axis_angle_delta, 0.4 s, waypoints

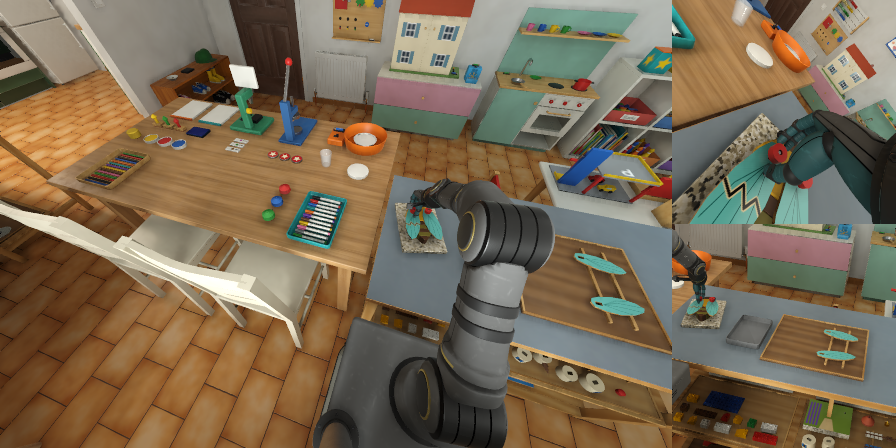R 595 82 57, -1 0 -100, 96 27 -1, 31, tips 13 17 104, 17 61 105, 3 61 105. Base. Camera 10 181 671, 57 19 -80, 32 -95 0

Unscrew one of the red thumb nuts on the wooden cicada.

position: 0.1 0.0 0.2; rotation: -0.01 0.00 -1.00 47.3; gripper: 3.1; thumb: -0.1 0.1 0.0; index: 0.0 0.1 0.0; middle: 0.0 0.0 0.0
base: 0.0 0.0 0.0
